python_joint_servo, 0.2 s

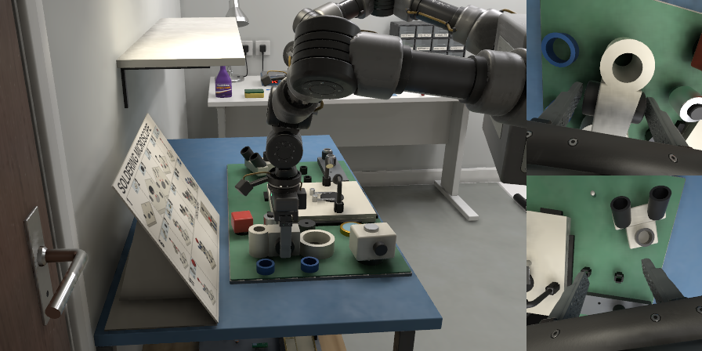R joints 112 26 -126 87 -55 17 112, 622 -232 923, 14 11 -98, 65 -76 0, 71. L joints 103 20 -127 98 -56 8 6, 533 191 816, 0 0 -100, 33 -94 0, 81. Torso joints 678. Camera 304 1162 1360, 25 -89 -37, -96 -27 -1
right.servo_j([1.958, 0.452, -2.200, 1.524, -0.960, 0.302, 1.958])
right.gripper.move(0.071)
left.servo_j([1.792, 0.343, -2.218, 1.704, -0.979, 0.131, 0.099])
left.gripper.move(0.081)
torso.move(0.678)

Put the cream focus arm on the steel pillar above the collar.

left.servo_j([1.791, 0.343, -2.218, 1.703, -0.979, 0.132, 0.099])
left.gripper.move(0.054)
